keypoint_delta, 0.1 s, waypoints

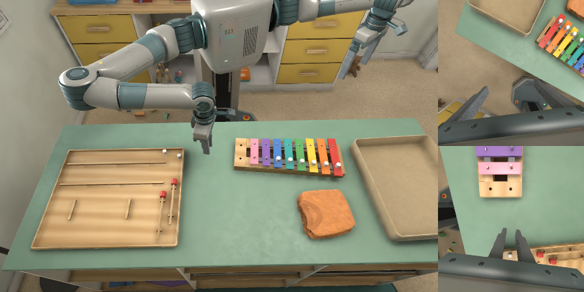R -52 781 536, 1 100 0, -23 0 -97, 25. L 509 631 800, 0 100 0, -79 0 -61, 128. Base. Camera 1658, -1 82 57, 100 1 0

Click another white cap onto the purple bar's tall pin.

R393514512495500501501501500 L500500500498500502500500499 B500500499
